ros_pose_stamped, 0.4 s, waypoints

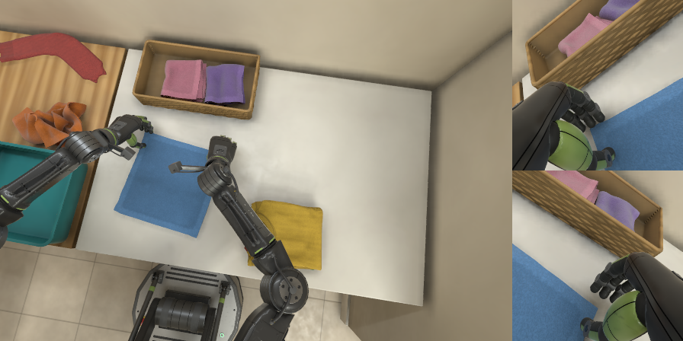R 640 -109 43, -1 13 -99, 100 2 0, 34, tips 15 22 124, 21 72 126, 4 71 125, -13 72 121, -28 73 109. L 665 129 30, -3 -14 -99, -99 15 1, 35, tips 15 -22 124, 21 -71 125, 4 -72 125, -12 -72 121, -28 -73 109. Base. Camera 449 -267 897, 19 3 -98, 16 -99 0
right_pose: {position: {x: 0.6401, y: -0.1091, z: 0.0426}, orientation: {x: -0.699, y: -0.712, z: -0.045, w: 0.049}}
right_gripper: {position: 0.0342}
right_thumb: {thumb_x: 0.0150, thumb_y: 0.0221, thumb_z: 0.1241}
right_index: {index_x: 0.0212, index_y: 0.0715, index_z: 0.1256}
right_middle: {middle_x: 0.0044, middle_y: 0.0711, middle_z: 0.1251}
right_ring: {ring_x: -0.0128, ring_y: 0.0716, ring_z: 0.1215}
right_little: {little_x: -0.0278, little_y: 0.0735, little_z: 0.1091}
left_pose: {position: {x: 0.6645, y: 0.1289, z: 0.0304}, orientation: {x: 0.652, y: -0.755, z: 0.043, w: 0.055}}
left_gripper: {position: 0.0349}
left_thumb: {thumb_x: 0.0153, thumb_y: -0.0219, thumb_z: 0.1244}
left_index: {index_x: 0.0213, index_y: -0.0712, index_z: 0.1250}
left_middle: {middle_x: 0.0039, middle_y: -0.0724, middle_z: 0.1255}
left_ring: {ring_x: -0.0124, ring_y: -0.0720, ring_z: 0.1215}
left_little: {little_x: -0.0275, little_y: -0.0735, little_z: 0.1088}
base: {forward: 0.0000, left: 0.0000, turn_left: 0.000}

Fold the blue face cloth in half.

right_pose: {position: {x: 0.6382, y: -0.1085, z: 0.0394}, orientation: {x: -0.705, y: -0.706, z: -0.049, w: 0.046}}
right_gripper: {position: 0.0239}
right_thumb: {thumb_x: 0.0155, thumb_y: 0.0281, thumb_z: 0.1236}
right_index: {index_x: 0.0212, index_y: 0.0669, index_z: 0.1251}
right_middle: {middle_x: 0.0044, middle_y: 0.0691, middle_z: 0.1251}
right_ring: {ring_x: -0.0128, ring_y: 0.0696, ring_z: 0.1214}
right_little: {little_x: -0.0279, little_y: 0.0715, little_z: 0.1091}
left_pose: {position: {x: 0.6659, y: 0.1291, z: 0.0308}, orientation: {x: 0.644, y: -0.762, z: 0.045, w: 0.052}}
left_gripper: {position: 0.0237}
left_thumb: {thumb_x: 0.0153, thumb_y: -0.0284, thumb_z: 0.1234}
left_index: {index_x: 0.0213, index_y: -0.0682, index_z: 0.1244}
left_middle: {middle_x: 0.0039, middle_y: -0.0689, middle_z: 0.1247}
left_ring: {ring_x: -0.0124, ring_y: -0.0690, ring_z: 0.1215}
left_little: {little_x: -0.0275, little_y: -0.0715, little_z: 0.1088}
base: {forward: 0.0003, left: -0.0002, turn_left: 0.000}
